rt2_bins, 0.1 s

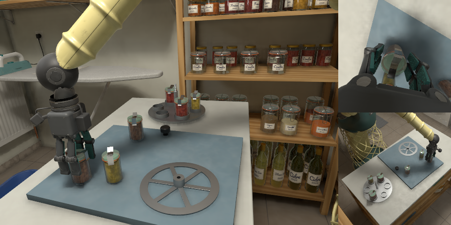R 897 -36 77, 0 0 -100, -13 -99 0, 63. Base. Camera 614 481 410, 7 -93 -37, -100 -6 -6

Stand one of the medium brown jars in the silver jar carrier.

0 128 128 127 128 128 128 112 128 128 128
